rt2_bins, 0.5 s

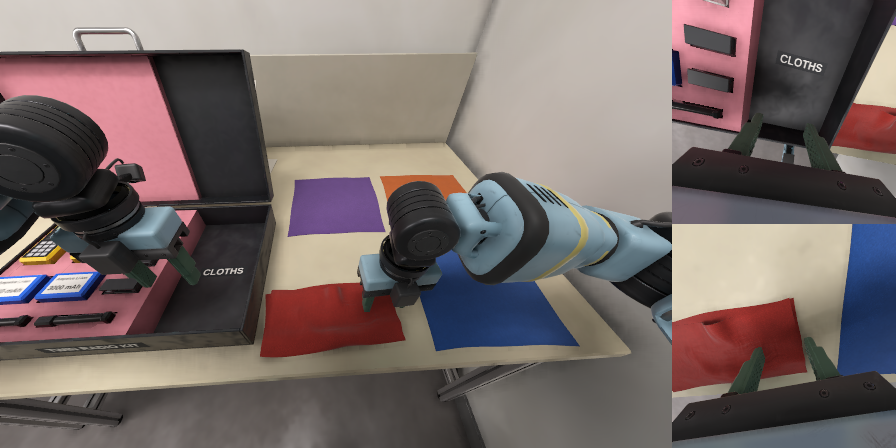R 406 -89 31, 0 4 -100, 14 -99 -4, 56. L 403 255 122, 1 0 -100, 6 -100 0, 57. Base. Head 0 45. Camera 218 0 422, 71 0 -71, 0 -100 0

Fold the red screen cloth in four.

0 128 128 121 129 129 128 125 128 128 128 128 128 128 122 128 128 128 128 128
